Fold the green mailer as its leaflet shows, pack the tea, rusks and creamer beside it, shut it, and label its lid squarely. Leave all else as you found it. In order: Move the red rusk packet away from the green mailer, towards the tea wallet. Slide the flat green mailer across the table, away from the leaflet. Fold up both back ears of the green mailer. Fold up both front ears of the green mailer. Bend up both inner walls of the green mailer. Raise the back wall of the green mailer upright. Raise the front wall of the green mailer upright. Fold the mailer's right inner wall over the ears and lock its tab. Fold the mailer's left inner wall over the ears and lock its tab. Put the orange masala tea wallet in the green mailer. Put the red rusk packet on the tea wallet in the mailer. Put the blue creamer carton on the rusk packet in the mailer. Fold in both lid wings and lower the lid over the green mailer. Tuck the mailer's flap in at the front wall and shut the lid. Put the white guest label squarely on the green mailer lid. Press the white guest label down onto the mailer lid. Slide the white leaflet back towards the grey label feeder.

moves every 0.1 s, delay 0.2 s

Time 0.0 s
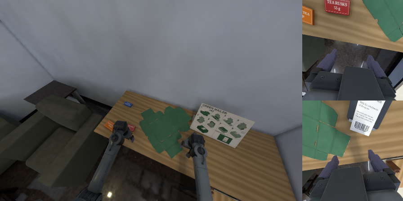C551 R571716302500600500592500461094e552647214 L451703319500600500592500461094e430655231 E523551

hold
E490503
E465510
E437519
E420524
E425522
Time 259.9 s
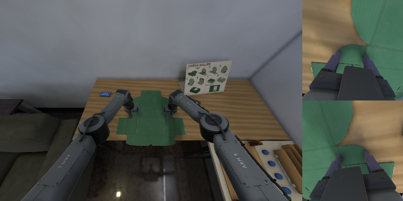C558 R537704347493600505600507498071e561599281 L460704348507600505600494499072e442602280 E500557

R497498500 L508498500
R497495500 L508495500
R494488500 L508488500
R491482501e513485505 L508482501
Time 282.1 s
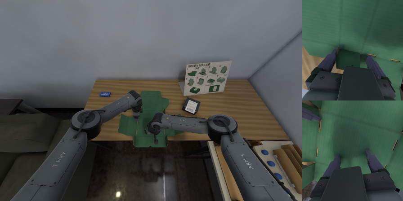C558 R499704310489597523591500542080e570600280 L469699343491599511499511401092e436595283 E500557

L499488492497500498494
L499484489497500497500
L500484486496500497487
L499485483495500497500
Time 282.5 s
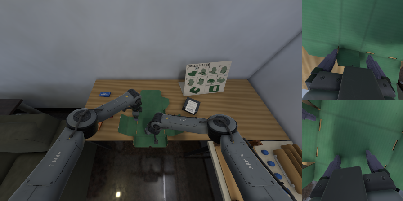C558 R499704310489597523591500542080e570600280 L469694341494599509500509400092e431592284 E500557

L499487479494500497483
L499489475494501497500
L500492471493501497490
L500492478496500499480
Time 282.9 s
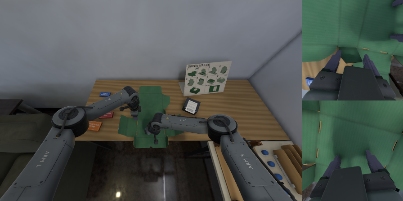C557 R499704311489597523591500542080e570600280 L469688334499600504499504400065e423589284 E500557

R501510499 L501494482498500500474
L501500483e493499499
L500503485e494499499
L500505487
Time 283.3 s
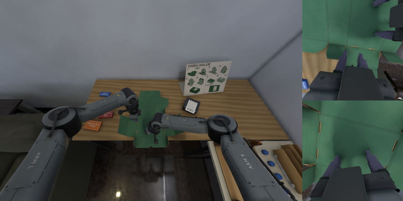C558 R499704311489597523591500542080e570600280 L470686326500600500499500400034e418588283 E500557

L500506487
L500505491
hold
hold
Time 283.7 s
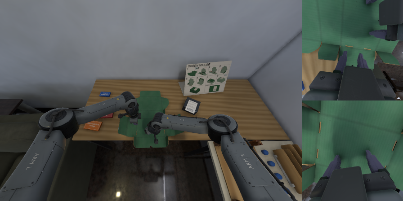C558 R499704311489597524591500542080e570600280 L470688321500600500499500400034e416589282 E500557

hold
L498510518502499502540
L496521537504499504540
L497524542505499504540
L497522541506499504540
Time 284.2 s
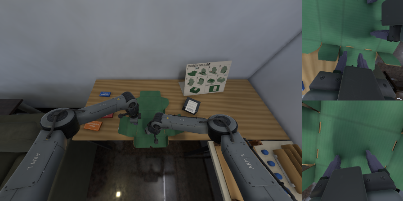C558 R499704311489597524591500542080e570600280 L469691327498600502500502400034e422591283 E500557

L497516531505499504540
L498508519504500503530
L498501509
L499498501
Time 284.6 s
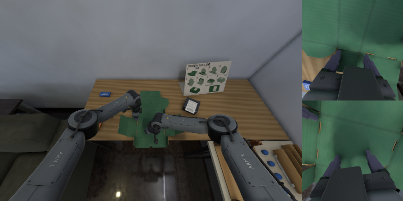C558 R499704311489597524591500542080e570600280 L469699342492599509501509400085e437595283 E500557

L499499499
hold
hold
L500501499
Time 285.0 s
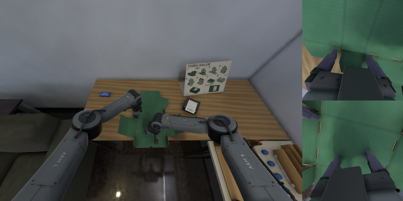C558 R499704311489597524591500542080e570600280 L468699344492599510501510401094e437595283 E500557

hold
L499501500
L499501500
hold
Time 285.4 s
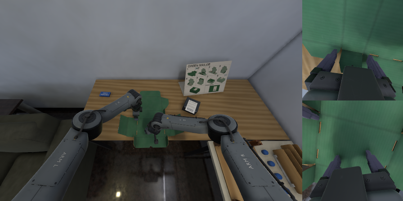C558 R499704311489597524591500542080e570600280 L468699344492599510501510401094e438595283 E500557

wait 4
L499501498
hold
hold
hold
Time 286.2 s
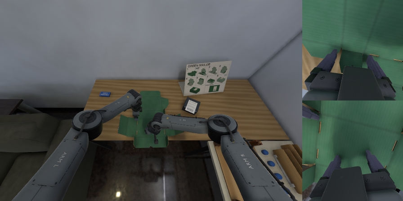C558 R499704311489597524591500542080e570600280 L468699343492599510501510401094e437595283 E500557

L499499499
L499498498500499500500
L499498493
L499500488
L499501491
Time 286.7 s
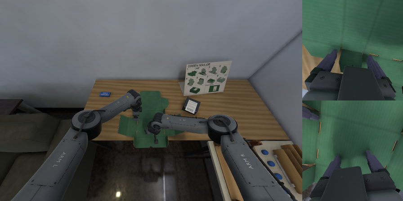C558 R499704311489597524591500542080e570600280 L468699343492599510501511401094e435595283 E500557

hold
hold
L499501498499500500500
hold
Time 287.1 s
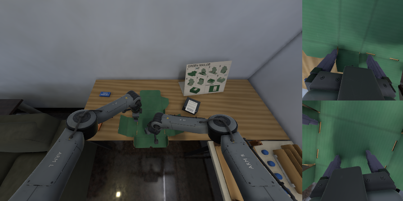C558 R499704311489597523591500542080e570600280 L468699340492599511501511401094e433595283 E500557

hold
L500495495499500499500
L500490492498500498492
L499487490497500498500
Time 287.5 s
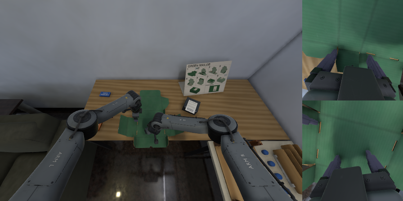C558 R499704311489597523591500542080e570600280 L468698340492599510501510401094e432594283 E500557

L500485487496501497485
L500485484496501497500
L500487480495500497479e482490499
L501490475494500497500
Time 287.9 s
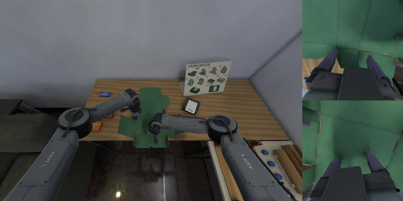C557 R499704311489597523591500542080e570600280 L468691337496600508501508400080e425590283 E500557

L501493472494500497479
L501497473495500498500
L501501475496500499483
L502503480
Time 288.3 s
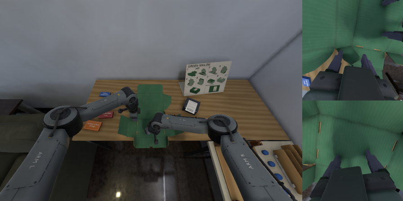C557 R499704311489597523591500542080e570600280 L468685329500600503501503400046e417588283 E500557

L501505483
L500507484
L499509485
L499507489
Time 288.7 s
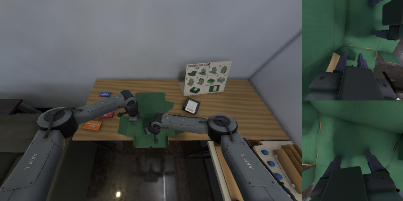C558 R499704311489597523591500542080e570600280 L469686322500600501501501400034e414589281 E500557

hold
hold
hold
L500503500499500497500
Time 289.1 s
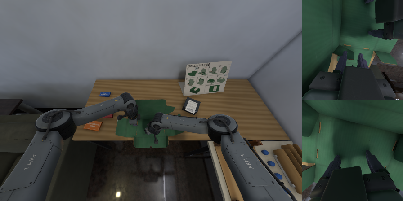C558 R499704311489597523591500542080e570600280 L469687320500600501501501400035e413590281 E500557

L499502503499500494500
L499502504499500493500
L499503504499500493500
L499504500499500495500
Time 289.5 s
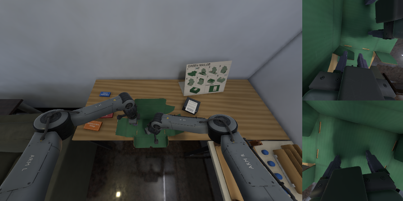C558 R499704311489597523591500542080e570600280 L469686321506600501501501400034e410590280 E500557

L500505496500500497500
L500505493500500497500
L500505492499500497500
L500504496
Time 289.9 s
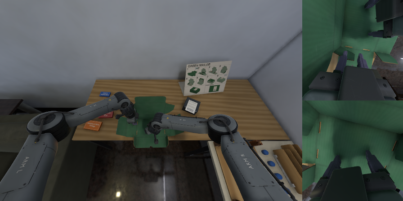C558 R499704311489597523591500542080e570600280 L469686321512599501501501400034e406590278 E500557

L500503501
L500503504
L500504505
L499505500
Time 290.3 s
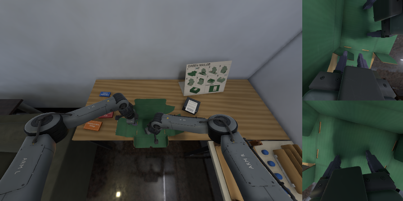C558 R499704311489597523591500542080e570600280 L469686321514599501501501400034e406590278 E500557

L500506495
L500506492
L500506492
L500505493
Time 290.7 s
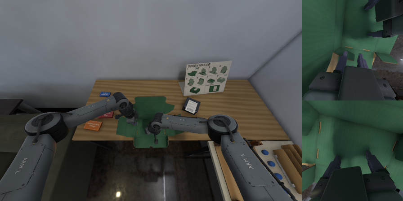C558 R499704311489597523591500542080e570600280 L469686321514599501501501400034e405591278 E500557

hold
hold
hold
L500502496495500500500
